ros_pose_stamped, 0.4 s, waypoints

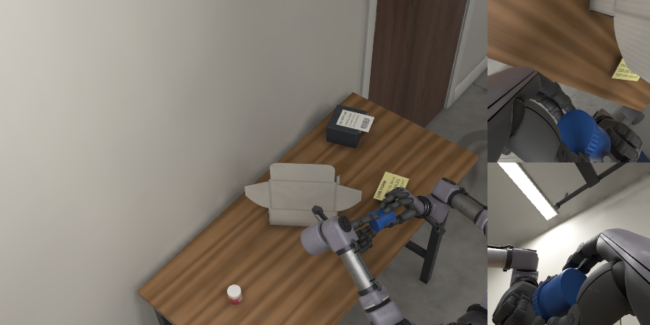R 540 -23 205, 1 100 0, 10 0 100, 55, tips 15 12 124, 24 82 125, 5 82 125, -11 40 66, -27 38 59. L 540 19 203, -1 -100 0, -8 0 100, 47, tips 15 -13 124, 23 -76 125, 5 -75 126, -12 -43 56, -28 -40 51. Base. Camera -271 745 1702, 60 -27 -75, -48 -87 -8
right_pose: {position: {x: 0.5400, y: -0.0228, z: 0.2048}, orientation: {x: -0.037, y: -0.706, z: -0.707, w: 0.033}}
right_gripper: {position: 0.0550}
right_thumb: {thumb_x: 0.0146, thumb_y: 0.0119, thumb_z: 0.1241}
right_index: {index_x: 0.0237, index_y: 0.0817, index_z: 0.1251}
right_middle: {middle_x: 0.0050, middle_y: 0.0820, middle_z: 0.1252}
right_ring: {ring_x: -0.0113, ring_y: 0.0398, ring_z: 0.0659}
right_little: {little_x: -0.0271, little_y: 0.0378, little_z: 0.0595}
left_pose: {position: {x: 0.5396, y: 0.0194, z: 0.2029}, orientation: {x: 0.706, y: -0.032, z: 0.021, w: 0.707}}
left_gripper: {position: 0.0471}
left_thumb: {thumb_x: 0.0145, thumb_y: -0.0131, thumb_z: 0.1244}
left_index: {index_x: 0.0231, index_y: -0.0759, index_z: 0.1254}
left_middle: {middle_x: 0.0050, middle_y: -0.0745, middle_z: 0.1256}
left_ring: {ring_x: -0.0118, ring_y: -0.0428, ring_z: 0.0560}
left_little: {little_x: -0.0278, little_y: -0.0403, little_z: 0.0512}
base: {forward: 0.0000, left: 0.0000, turn_left: 0.000}

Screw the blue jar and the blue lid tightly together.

right_pose: {position: {x: 0.5400, y: -0.0229, z: 0.2051}, orientation: {x: -0.037, y: -0.706, z: -0.707, w: 0.033}}
right_gripper: {position: 0.0281}
right_thumb: {thumb_x: 0.0146, thumb_y: 0.0261, thumb_z: 0.1241}
right_index: {index_x: 0.0223, index_y: 0.0672, index_z: 0.1252}
right_middle: {middle_x: 0.0050, middle_y: 0.0674, middle_z: 0.1252}
right_ring: {ring_x: -0.0115, ring_y: 0.0399, ring_z: 0.0652}
right_little: {little_x: -0.0273, little_y: 0.0377, little_z: 0.0595}
left_pose: {position: {x: 0.5397, y: 0.0194, z: 0.2030}, orientation: {x: 0.706, y: -0.032, z: 0.022, w: 0.707}}
left_gripper: {position: 0.0324}
left_thumb: {thumb_x: 0.0173, thumb_y: -0.0439, thumb_z: 0.1184}
left_index: {index_x: 0.0220, index_y: -0.0583, index_z: 0.1215}
left_middle: {middle_x: 0.0040, middle_y: -0.0602, middle_z: 0.1216}
left_ring: {ring_x: -0.0116, ring_y: -0.0424, ring_z: 0.0560}
left_little: {little_x: -0.0276, little_y: -0.0404, little_z: 0.0512}
base: {forward: 0.0002, left: -0.0001, turn_left: 0.000}
